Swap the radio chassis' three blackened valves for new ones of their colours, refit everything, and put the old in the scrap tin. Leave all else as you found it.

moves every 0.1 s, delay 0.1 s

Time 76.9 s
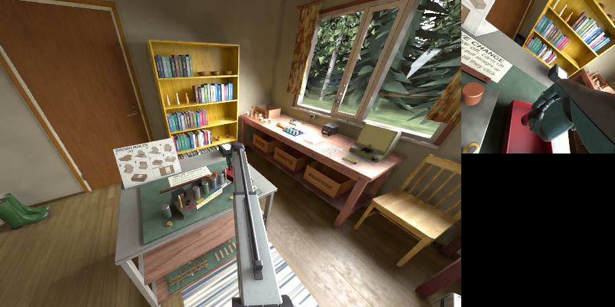C531 R496667490499600500467500594016t514532622i523562623m506565622r492529564l483531556e511620440

Rt502516494
hold
R500502500
R500507501
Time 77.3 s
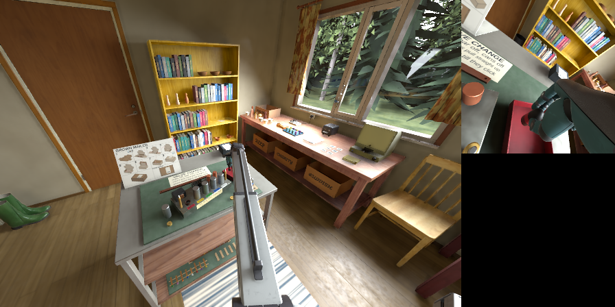C531 R496667490499600500467499594016t514532622i523562623m506565622r492529564l483531556e510621440

R500513503499500499500
R500519503
R499522502
R500523500
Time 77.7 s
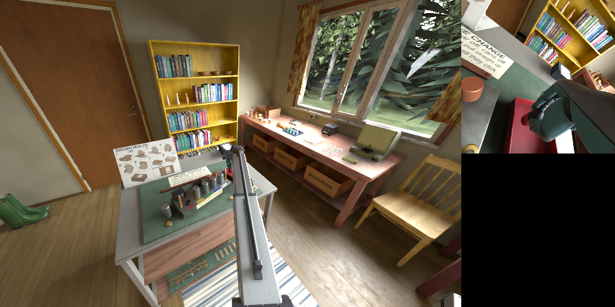C531 R496673491500600499467501594016t514532622i523562623m506565622r492529564l483531556e510624441

R500522500
R500517500
R499511500t501512496i500495499m500493497r500500499
Rt500504499i500498500m500498499
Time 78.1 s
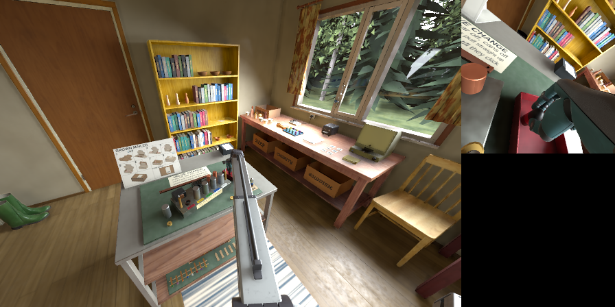C531 R496680491500600500467501594016t514532622i523562623m506565622r492529564l483531556e510632441

R500503500500499500500t500499500i500501500m500501500r500500499l500500499
Rr500500499l500500499
Rt500499500i499501500m500501500r499500500l500500501
Rt500499500i500502500m500501500r500500501l500500501
Rt500497500i500504500m500503500r500500501
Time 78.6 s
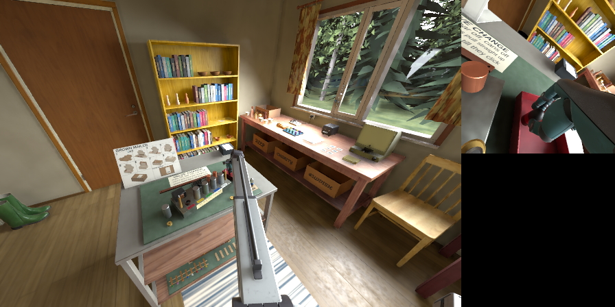C531 R496681491500600500466500594020t514530622i523563623m506566622r492529564l483531555e510633441

Rt500492500i500509500m500507500r500500503l500500502
Rt501492500m500508501r500501506l500500508
Ri500506500m500505501l500500510
R500500500m500501500l500500506
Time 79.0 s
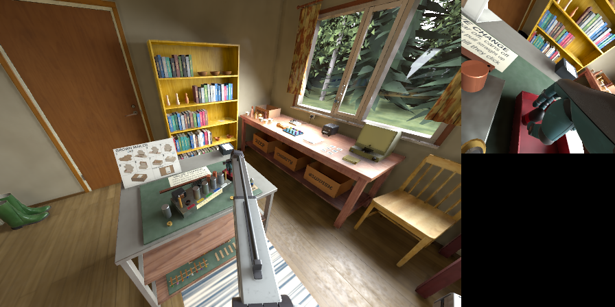C531 R496681491500600500466500594033t514524622i523571623m506572623r492529567l483531558e510633441

R500495500r500501503l500501507
R500488500r499501503l500501506
R500481499r499501503
R501476497500499500500r499501503
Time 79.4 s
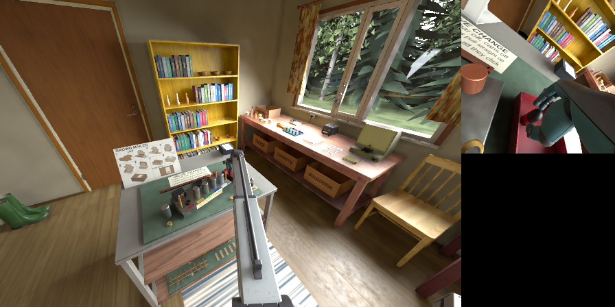C531 R496679491500600500466500594037t515521622i523573623m506573623r492530574l482531567e511630441

R503478492500498500500r500501503l500501502
R505483487500496500500
R509488480500493500500r500500501
R512493473500491500500
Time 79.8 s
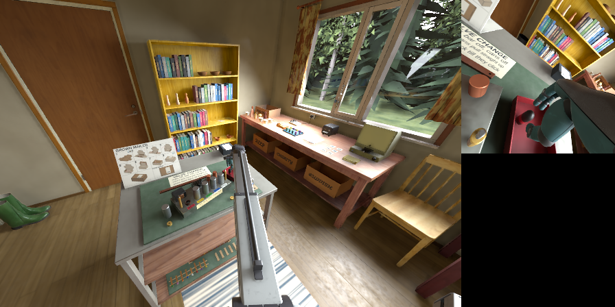C531 R498669487500600500463500593037t515521622i523573623m506573623r491532578l481532570e512622438

R514498466500489500500
R516502460499487500500
R518504455499485500500
R520505453499484500500
